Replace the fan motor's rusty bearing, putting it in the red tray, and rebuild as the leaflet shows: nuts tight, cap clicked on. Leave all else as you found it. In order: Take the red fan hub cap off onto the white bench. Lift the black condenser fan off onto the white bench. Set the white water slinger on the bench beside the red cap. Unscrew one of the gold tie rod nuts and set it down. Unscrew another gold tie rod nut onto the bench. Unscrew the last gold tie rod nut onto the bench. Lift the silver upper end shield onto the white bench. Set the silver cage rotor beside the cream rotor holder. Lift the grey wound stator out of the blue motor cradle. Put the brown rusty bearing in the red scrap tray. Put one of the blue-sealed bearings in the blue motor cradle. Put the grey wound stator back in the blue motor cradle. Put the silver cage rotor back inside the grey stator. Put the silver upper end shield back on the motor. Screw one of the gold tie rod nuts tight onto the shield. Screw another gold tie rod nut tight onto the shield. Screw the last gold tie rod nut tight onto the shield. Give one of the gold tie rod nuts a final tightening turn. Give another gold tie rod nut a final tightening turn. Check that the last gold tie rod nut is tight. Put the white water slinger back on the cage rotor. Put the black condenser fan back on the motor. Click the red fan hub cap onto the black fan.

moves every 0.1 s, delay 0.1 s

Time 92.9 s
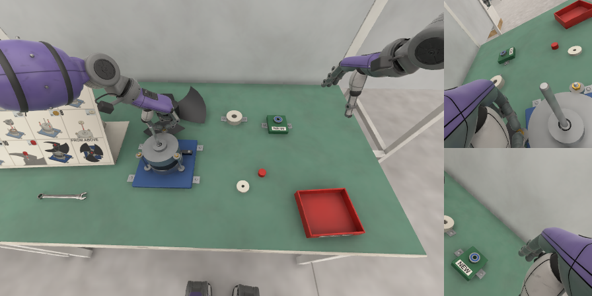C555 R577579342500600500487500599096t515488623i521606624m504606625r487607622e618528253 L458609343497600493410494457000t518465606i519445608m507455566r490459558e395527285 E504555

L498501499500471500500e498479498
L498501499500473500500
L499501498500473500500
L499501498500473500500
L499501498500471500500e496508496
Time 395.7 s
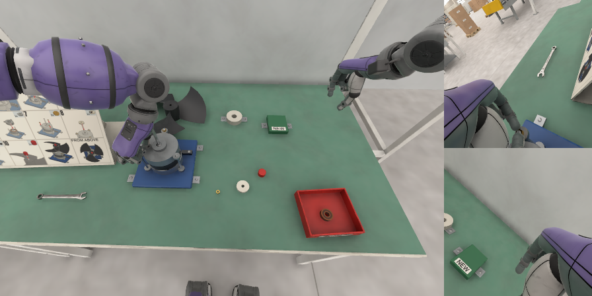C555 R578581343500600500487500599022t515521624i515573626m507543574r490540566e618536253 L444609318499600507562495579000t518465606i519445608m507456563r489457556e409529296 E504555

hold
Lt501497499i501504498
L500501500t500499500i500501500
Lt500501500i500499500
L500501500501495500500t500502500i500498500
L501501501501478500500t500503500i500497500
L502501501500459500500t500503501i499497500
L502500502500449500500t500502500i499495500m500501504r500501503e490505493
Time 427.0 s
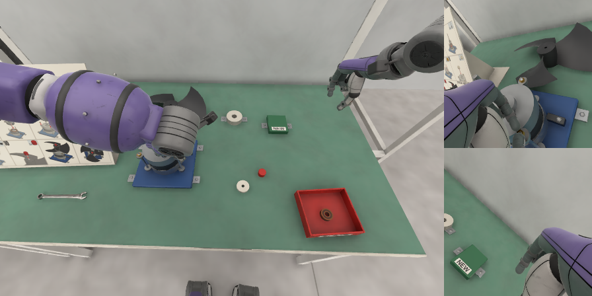C555 R578581343500600500487500599022t515521624i515573626m507543574r490540566e618536253 L468608318507600499562495422000t518466607i519446608m506456566r490458558e411533297 E504555

L500500502500548500500i501503498m500500499e467484477
L500500502500549500500r500500499
L501500502500549500500
L501500502500548499500
L501500501500549499500e475496473
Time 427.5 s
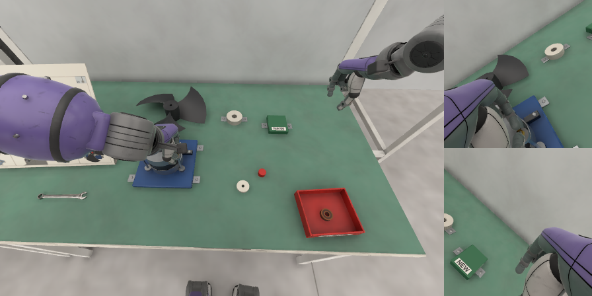C555 R578581343500600500487500599022t515521624i515573626m507543574r490540566e618536253 L469608319504600494481494402000t518465607i519445608m506456565r490458557e395526285 E504555

L501500500500549499500
L502501500500544499500
L502501500499541499500
L502500499499535499500
L501500500500527500500e521469517
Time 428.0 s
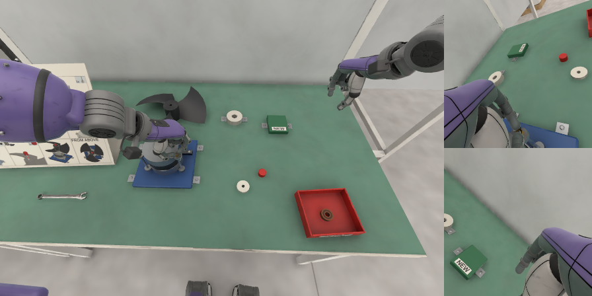C555 R578581343500600500487500599022t515521624i515573626m507543574r490540566e618536253 L470608318499600492418495443000t517465607i519444608m506456565r490458557e395516284 E504555

L500500501501522500500e514484511
L500500501501520500500
L501500500500521500500e493523497
L501501500500529501500e491536496
L501500499500540500500
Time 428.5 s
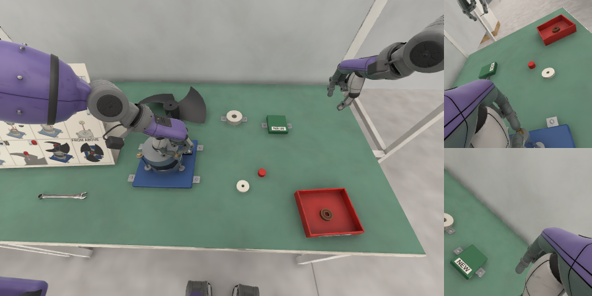C555 R578581343500600500487500599022t515521624i515573626m507543574r490540566e618536253 L470609319495600494402494481000t518465607i519445608m506456565r490458557e396520286 E504555

L501500499500546499500
L501500499500549499500
L501501498500549500500
L501501498500548500500e530505523
L501501498500549500500
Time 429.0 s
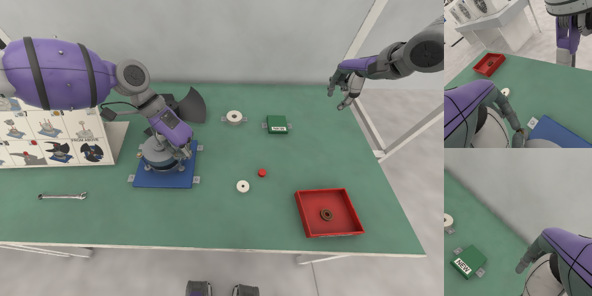C555 R578581343500600500487500599022t515521624i515573626m507543574r490540566e618536253 L471608318493600499421495561000t517465607i519444608m506456565r490458557e406529294 E504555

L500501497501549500500
L500501497501549501500e532500519
L499500497500548501500
L499500498500549501500e530496515
L498501498501548501500
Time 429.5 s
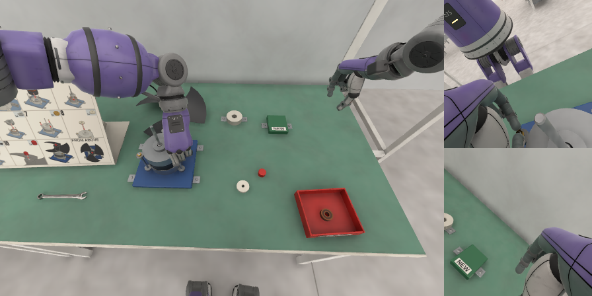C555 R578581343500600500487500599022t515521624i515573626m507543574r490540566e618536253 L470608317495600504496496600000t517466607i519445608m506456565r490458557e422529303 E504555

L498501498501549501500e523493509
L498501499500549500500
L498500499500543500500
L498500499501534500500e509492503
L499500500501522501500
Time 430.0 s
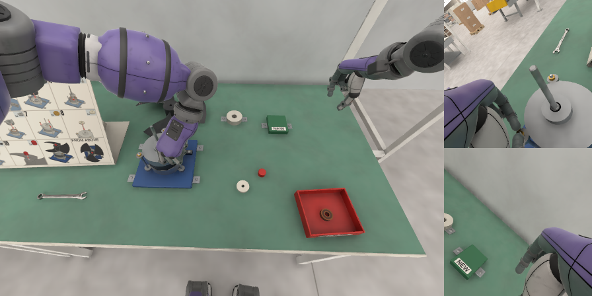C555 R578581343500600500487500599022t515521624i515573626m507543574r490540566e618536253 L470608317500600507568495573000t518466607i519446608m506456565r490458557e430526306 E504555

L499500500
L499500500500502500500
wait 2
L500501500
Lt500498499i500501499
L500502500t500501500i500499500
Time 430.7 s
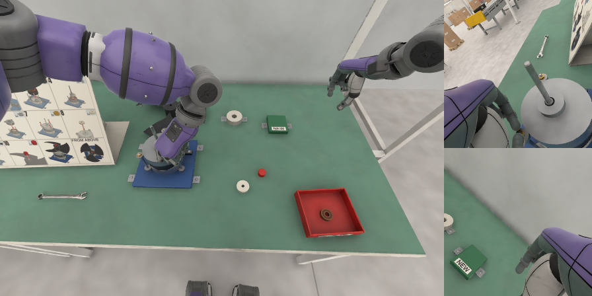C555 R578581343500600500487500599022t515521624i515573626m507543574r490540566e618536253 L470609317500600507574495567000t517466607i519445608m506456565r490458557e431525306 E504555

L501502500500496500500
L501502500500478500500t500502500i500498500
L502501501501459500500t500503500i500497500
L502500502501448500500t500505500i500496500e483507494
L501500502500447500500t500502500i499495500m500500503r500501502
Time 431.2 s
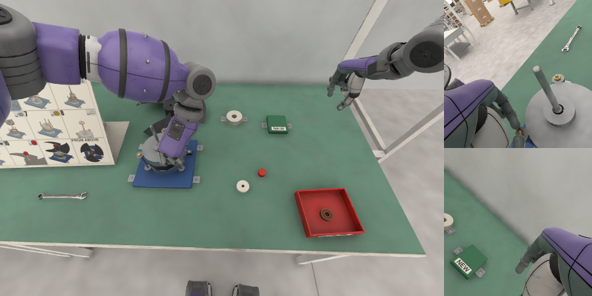C555 R578581343500600500487500599022t515521624i515573626m507543574r490540566e618536253 L470609317496600507534495594006t517469607i519442608m506456565r490458557e427528305 E504555

L501500502500447499500t500499500m500501506r500501505e474503490
L501500502500446499500m500500506r500501506
L500499502500447499500m500500505r500501505e467501484
L500500502500448499500m500500503r500501503
L499500502500446499500m500500502r500500502e464497477
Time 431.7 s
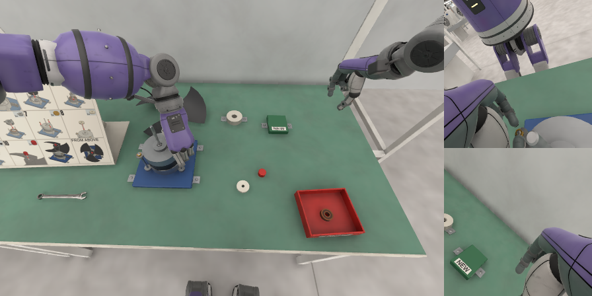C555 R578581343500600500487500599022t515521624i515573626m507543574r490540566e618536253 L471609318492600501443494582006t517469607i518438608m506456573r490460565e412530298 E504555

L499500502500446499500
L499499502501446500500m500500501r500500501
L499500501501449500500e471490476
L499499501501454499500
L498500501501460499500e485484485
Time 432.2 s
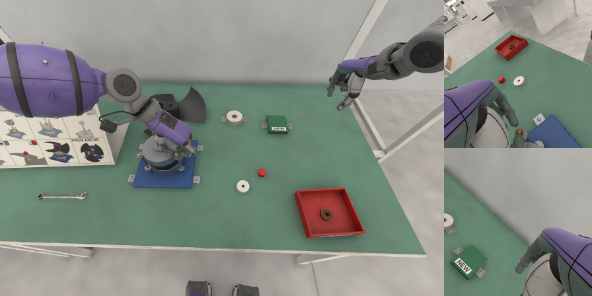C555 R578581343500600500487500599022t515521624i515573626m507543574r490540566e618536253 L470609319494600495400494496006t517469607i518438608m507457574r490460566e396525287 E504555

L498499500500463499500
L499500499500467499500e493489491
L500500499500470500500
L500500499500471500500
L499500500500470500500
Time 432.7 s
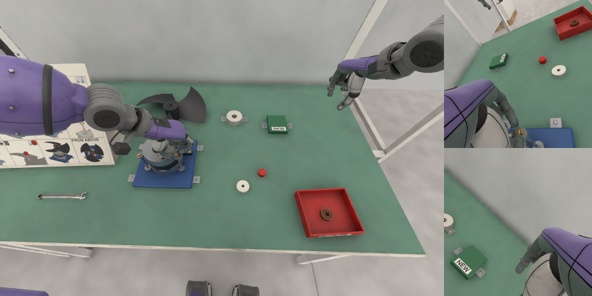C555 R578581343500600500487500599022t515521624i515573626m507543574r490540566e618536253 L470609319498600492415494447006t517469607i518438608m507457574r490460566e392522282 E504555

L498500500500464500500
L498500501501460500500
L498500500501454500500e503521502
L499499500501450500500
L499499500501446500500
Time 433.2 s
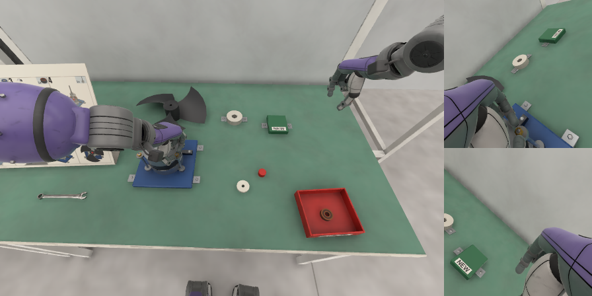C555 R578581343500600500487500599022t515521624i515573626m507543574r490540566e618536253 L469609318504600494483495402006t517469607i518438608m507457574r490460566e392533281 E504555

L499500499500447500500e528518527
L500501498500446500500
L500501498500447501500e539518529
L500501497499446501500
L501500497499446501500
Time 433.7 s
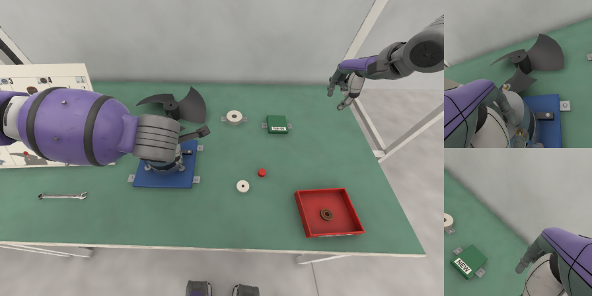C555 R578581343500600500487500599022t515521624i515573626m507543574r490540566e618536253 L469609318509600501572494431006t517469607i518438608m507457574r490460566e408543294 E504555

L501501497499454502500e531518515
L501501497499463502500e525505514
L501501498499478501500
Le507497505
L500500500
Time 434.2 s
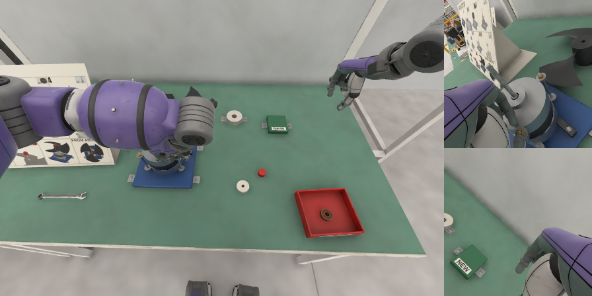C555 R578581343500600500487500599022t515521624i515573626m507543574r490540566e618536253 L469609317507600503595495469006t517469607i518438608m507457574r490460566e418546298 E504555

L500500500500500500500
L500500500
Lt500498500i500501500
Lt500495500i500505500
hold
Li500505500
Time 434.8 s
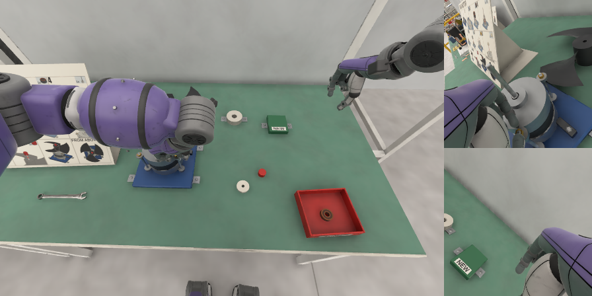C555 R578581343500600500487500599022t515521624i515573626m507543574r490540566e618536253 L469609317507600503595495469001t517465607i518442608m507457574r490460566e418546299 E504555

Lt500502499i501505500
L499500501500501500500i501505500
Lt500500499i500501499
L500500500500507500500t500497499i500502498m500500499r500500498
L501501500500515500500t500496499m500500497r500500497
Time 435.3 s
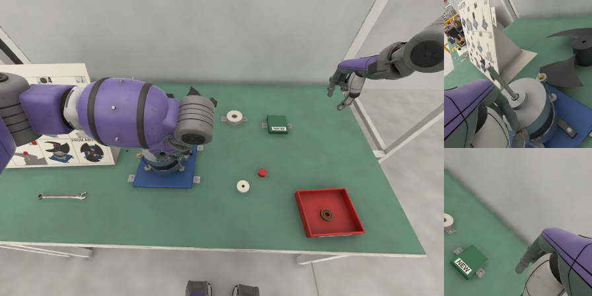C555 R578581343500600500487500599022t515521624i515573626m507543574r490540566e618536253 L469609317507600503592495462000t518466606i519445607m507456573r490460565e418546298 E504555

L500501501500527500500t501496499i501503499r500500497
L499501501500539500500t501496498i501505498m500500497r500500497e478483491
L499501502500546500500t501495498m500500497r500500497
L500501502500548500500i501506497m500500497r500500497
L500501502500549500500t500493497m500500497r500500497e467483478
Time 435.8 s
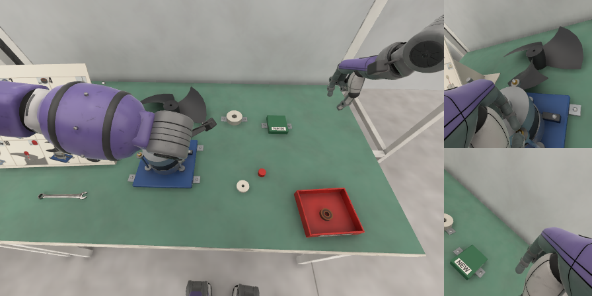C555 R578582343500600500487500599022t515521624i515573626m507543574r490540566e618536254 L469609318507600498551495414000t518466606i519445608m507456569r490460560e406539293 E504555

L501501502500549500500
L501501502500548500500m500500497r500499498
L501501501500547500500e474484475
L501501501500548499500m500500497r500499498
L501502501499548499500e488480487
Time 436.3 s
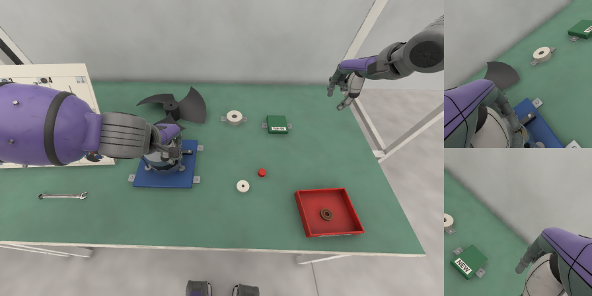C555 R578582343500600500487500599022t515521624i515573626m507543574r490540566e618536253 L469609319502600493459495409000t517465606i519445608m507456564r490458557e392530282 E504555

L501502500499546500500
L502502499500542500500t501494497m500499499r500498499
L502502499500537499500e516467516
L501501500500530499500e521466519
L500501501500524500500e515482513
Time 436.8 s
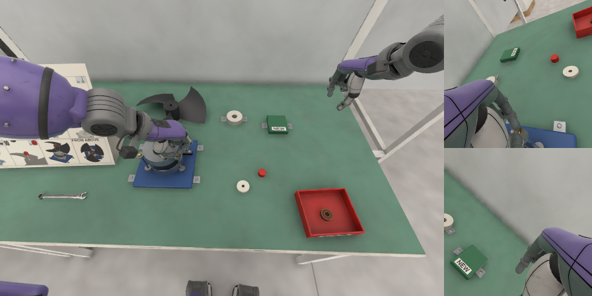C555 R578581343500600500487500599022t515521624i515573626m507543574r490540566e618536253 L470609319498600493413495450000t517465606i519445608m507455563r490457555e396515285 E504555

L500501501500522501500
L501501501500523500500e496521499
L501502500500530500500e494534498
L501501499499539500500
L501501499499546500500
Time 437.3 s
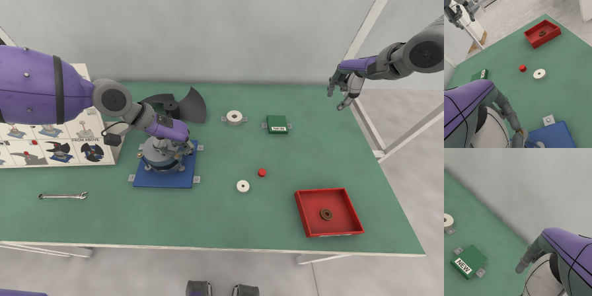C555 R578581343500600500487500599022t515521624i515573626m507543574r490540566e618536253 L470609319494600495400494499000t517465606i519445608m507455563r490457555e396524287 E504555

L501501499499549500500
L501501499500549500500e528510523
L501501498500549500500
L501501498500548500500e532503523
L500502498499548500500
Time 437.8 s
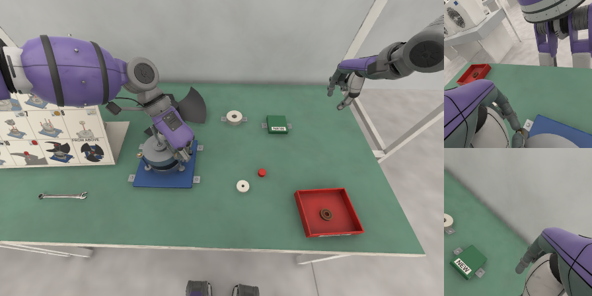C555 R578582343500600500487500599022t515521624i515573626m507543574r490540566e618536253 L471609318493600501434495575000t517465606i519445608m507455563r490457555e410529297 E504555

L500501498500549501500e534500520
L500501498500549501500
L499502498500549501500e530497514
L499502498500548501500
L499502499501549501500e524494509
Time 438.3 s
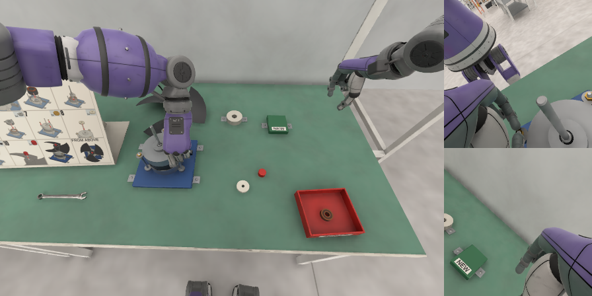C555 R578581343500600500487500599022t515521624i515573626m507543574r490540566e618536253 L470609317496600506515495599000t517465606i519445608m507455563r490457555e425529304 E504555

L498501499500548501500
L498501499500541501500
L499501500500535501500e511494504
L499501500500521501500
hold
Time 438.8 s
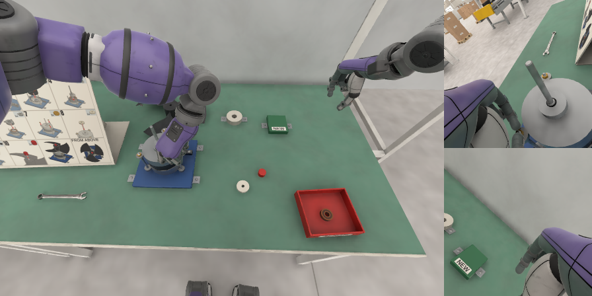C555 R578581343500600500487500599022t515521624i515573626m507543574r490540566e618536253 L470609317500600507573495568000t517465606i519445608m507455563r490457555e431525306 E504555

hold
L500501500501500500500
hold
hold
Li501505498
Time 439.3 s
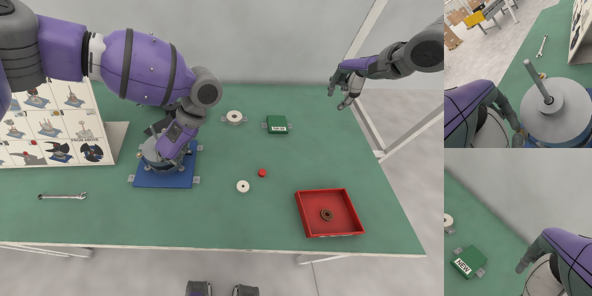C555 R578581343500600500487500599022t515521624i515573626m507543574r490540566e618536253 L470609317500600507575495567000t517465606i519445608m507455563r490457555e431525306 E504555

L500501500500499500500t500498499i500502499
Lt500501500i500499500
L501501500500496500500
L501501500500478500500t500502500i500498500
L502500501500459500500t500503500i500497500e490507496
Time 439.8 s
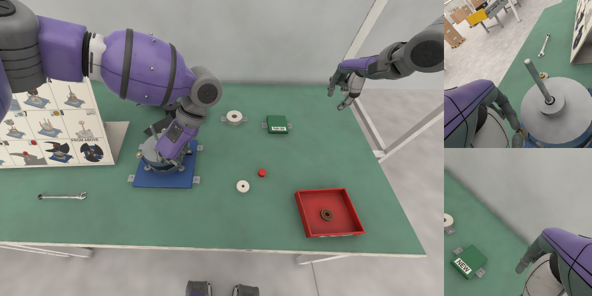C555 R578581343500600500487500599022t515521624i515573626m507543574r490540566e618536253 L470609317499600507566495575002t517467606i519444608m507455563r490457555e431526306 E504555

L501500502500448500500t500503500i499496500m500500501
L501500502500446500500t500501500i499495500m500501505r500502505e479505492
L501501501500446500500i499497500m500500506r500501505
L501500502500448500500t500499500m500500506r500501505
L500500502500447499500m500500506r500501505e467501484
